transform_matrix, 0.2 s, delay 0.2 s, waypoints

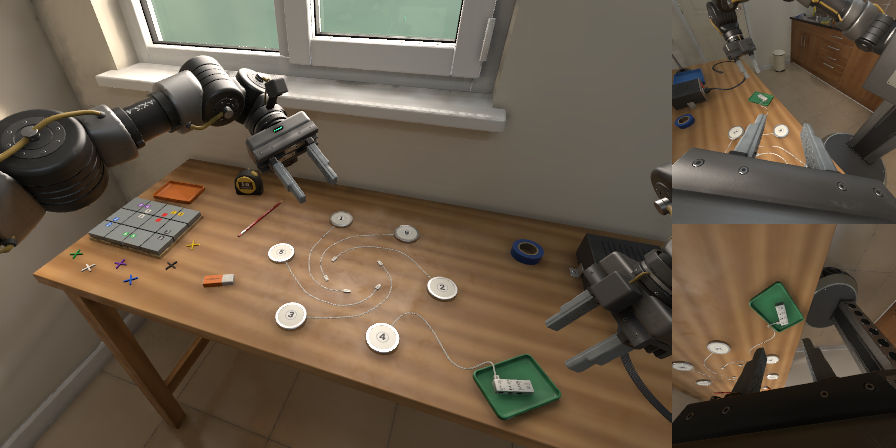R 534 -453 131, -15 46 -88, -96 -29 1, 50. L 615 -66 250, -48 -77 -42, -77 60 -21, 49. Camera 184 -261 555, 73 27 -63, 33 -94 -2
right matrix: 0.254 -0.956 -0.148 0.534 -0.839 -0.294 0.457 -0.453 -0.481 0.008 -0.877 0.131; gripper: 0.050
left matrix: -0.416 -0.773 -0.480 0.615 -0.223 0.598 -0.770 -0.066 0.882 -0.213 -0.421 0.250; gripper: 0.049

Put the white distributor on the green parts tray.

done
